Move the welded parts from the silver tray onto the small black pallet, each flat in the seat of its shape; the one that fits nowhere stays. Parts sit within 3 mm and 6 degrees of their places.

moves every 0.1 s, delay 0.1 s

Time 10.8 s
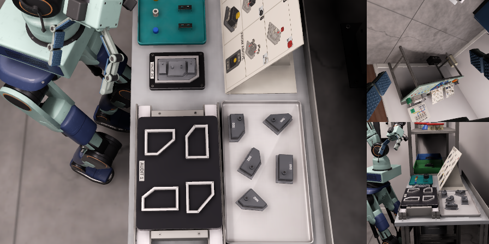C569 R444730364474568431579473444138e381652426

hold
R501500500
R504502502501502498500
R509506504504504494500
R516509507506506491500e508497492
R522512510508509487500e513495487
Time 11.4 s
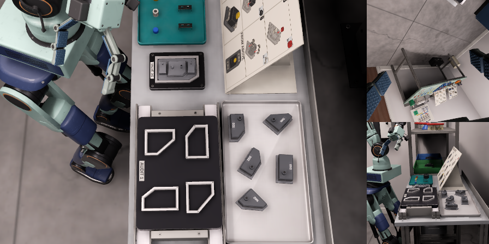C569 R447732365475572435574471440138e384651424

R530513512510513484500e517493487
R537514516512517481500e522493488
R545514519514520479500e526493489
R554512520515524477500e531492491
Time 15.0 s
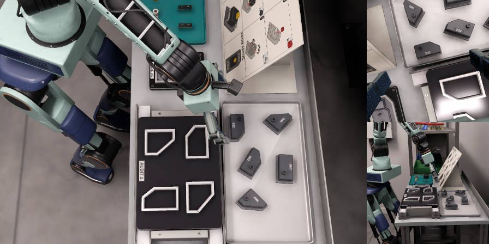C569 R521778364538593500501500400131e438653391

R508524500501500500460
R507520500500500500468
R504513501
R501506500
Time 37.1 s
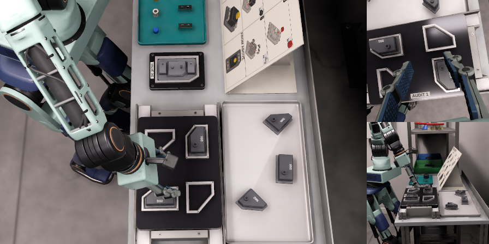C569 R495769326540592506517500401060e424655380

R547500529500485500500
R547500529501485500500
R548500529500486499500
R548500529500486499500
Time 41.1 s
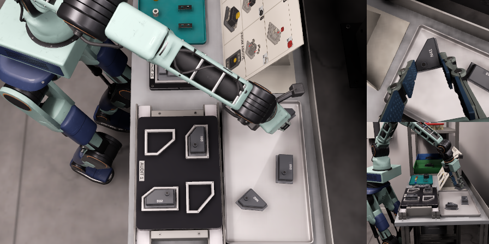C569 R553783366534591524559499419044e459672373

R492481496500519500500
R490483494500519500500
R488485492501518500500
R487487491501518500500
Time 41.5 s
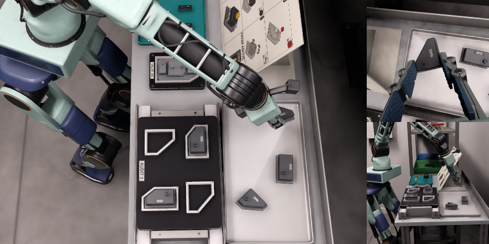C569 R549775363539591514534500406044e454663381

R486490489500518501500
R485493489500518501500
R485496488500518501500
R486497488500518500500
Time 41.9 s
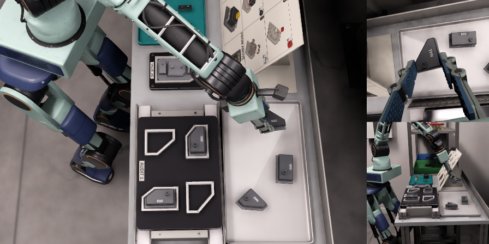C569 R543772359541591503507500400044e450658388

R486498488500518500500
R485500488500518500500
R485500488499519501500
R486500488499519501500
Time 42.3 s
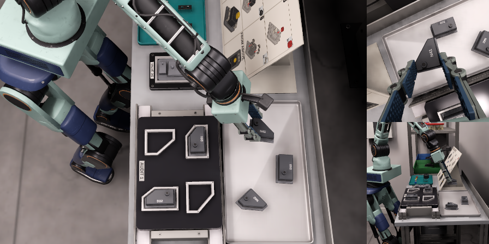C569 R536772353541591491479500402044e448654395

R487500488500518500500
R487501487500518500500
R487501487500518500500
R487501488500519501500
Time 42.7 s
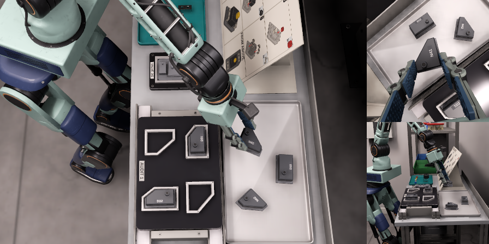C569 R531772348537591481453500412044e449653400

R487500487500519501500
R487500487499519500500
R487501487499518500500
R487501487500518500500
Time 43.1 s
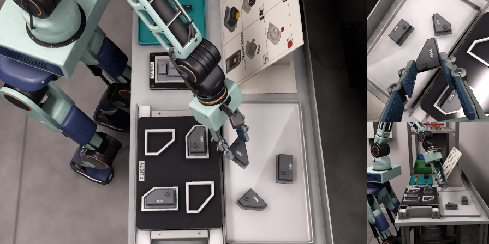C569 R525772342530591471431500428044e452653406

R488501486500519501500
R488500486500519501500
R489501487500518500500
R488501486500519500500
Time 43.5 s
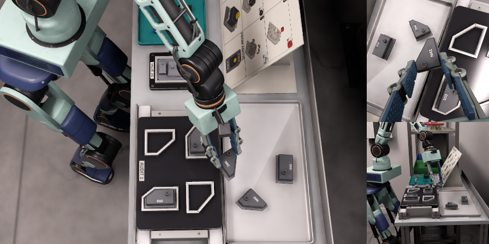C569 R520772337520591464413500450044e456654410

R488501486500519500500
R489501486499518500500
R489501485499518500500
R488502484500518500500
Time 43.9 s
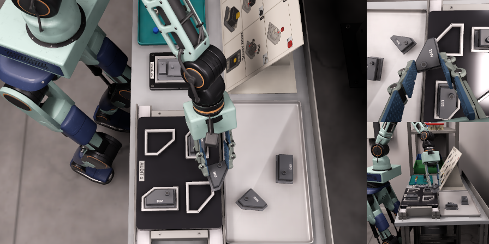C569 R514773330510591460403500476044e462656412

R485504481500517501500
R483506478500515500500
R485510483500510500500
R490511490
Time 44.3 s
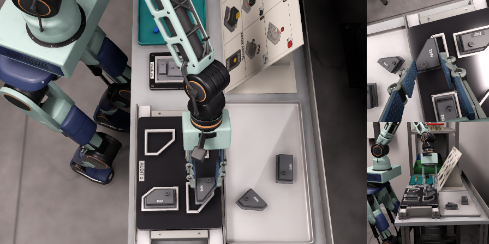C569 R508775322501591459400500498044e467660410

R496508496
R499502499499500500500
hold
hold
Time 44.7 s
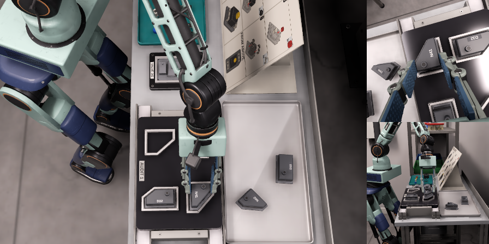C569 R507777321500591458400499498044e468661409

R500500500
R500502501
R500504501
R500505501
R500504501
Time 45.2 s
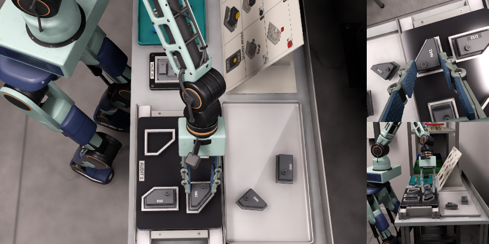C569 R507778322500591458400499498044e469661409

R500504501
R500505501
R500505500
R500505500
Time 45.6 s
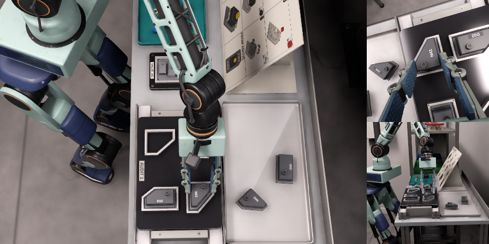C569 R507780322500591458400499498044e470662409

R500504500
R500504500
hold
hold
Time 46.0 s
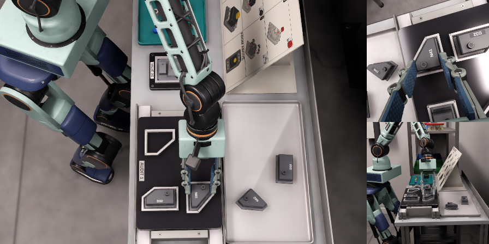C569 R507782322500591458400499498044e471663409

R500500500
hold
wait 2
R500500500500500500512
hold
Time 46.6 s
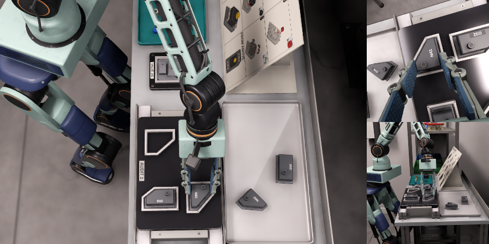C569 R507782322500591458400499498044e470662409

hold
hold
R500498501
R500492504
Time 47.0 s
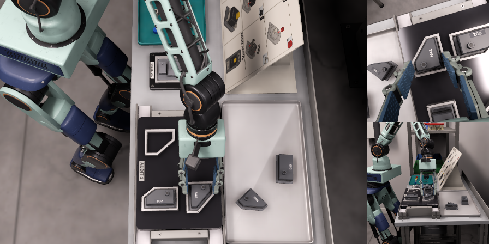C569 R507782322500591458400499498056e470662409

R501484509501498500500
R506475513501494500500
R511473512501490500500
R516480509500487500500
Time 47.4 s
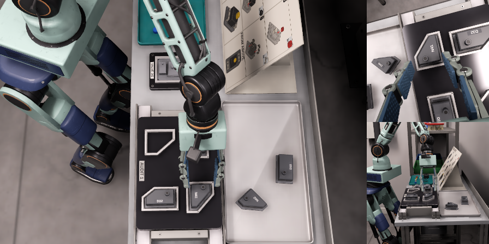C569 R508774326503591459400500492056e463657412

R521488505500484500500
R523495502501484500500
R525499500501483500500
R524504498501483500500
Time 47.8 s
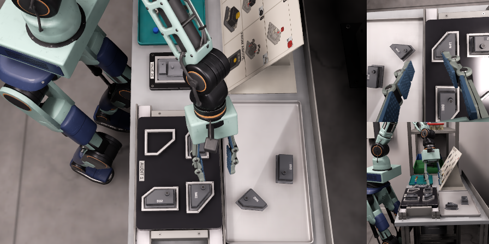C569 R518769328512591461405500469056e461656409

R523508497501483500500
R520513495501484499500
R517516495501484499500
R513519493500484500500
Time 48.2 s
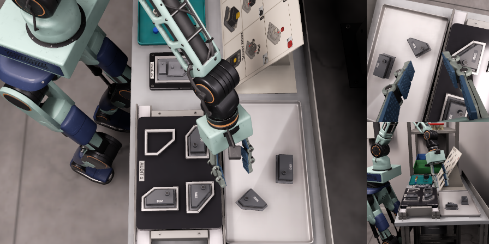C569 R527773326521592467416500446056e462659400

R509519493500487500500
R506518495501491500500
R504512496501495499500
R501506499500498499500
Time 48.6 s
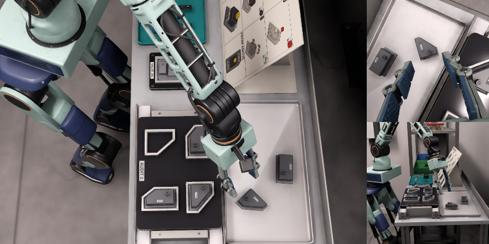C569 R531781324526592472426500433056e463663392

R500502500
hold
R500500500
R501505498
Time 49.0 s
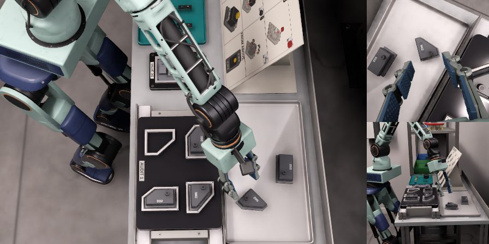C569 R531782323527592472427500432056e463663392

R504518495
R507529492
R508531491499500500500
R507524492
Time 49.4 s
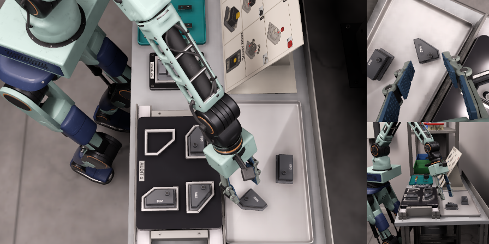C569 R533791321526592472427500432056e469669387

R504515496
R502508497
R501503499
hold
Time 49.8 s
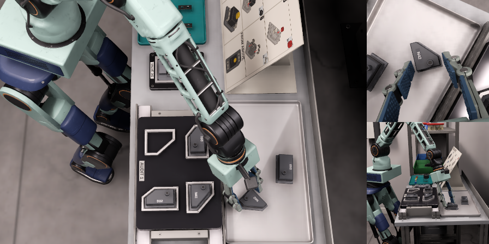C569 R535797319527592471427500432056e471673385

hold
R500500500500500500478
R500500500
hold
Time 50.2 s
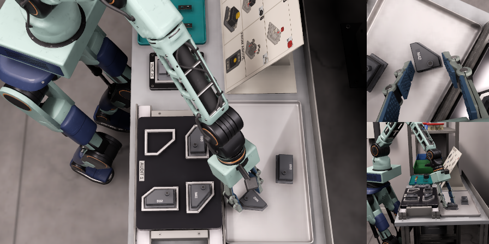C569 R535797319527592471427500432048e471673385

hold
hold
hold
hold
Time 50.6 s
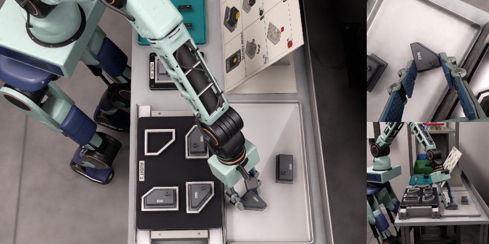C569 R535797319527592471427500432044e471672385

hold
R500491500
R500481500500499500500
R499466500500496500500
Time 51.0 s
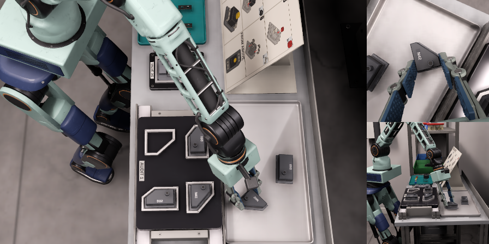C569 R535793319527592471427500432044e470671386

R497456500500492500500
R492451502500489500500
R485455506500487501500
R475464512501485501500
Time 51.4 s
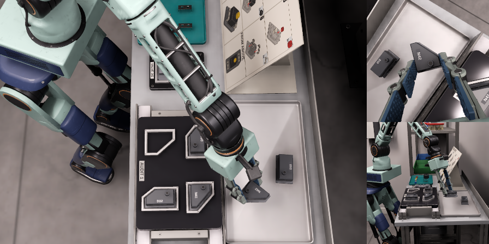C569 R531774320530592475438499421044e457661389

R466473517501484500500
R460485521500485500500
R456494524500485500500
R455500525501485500500
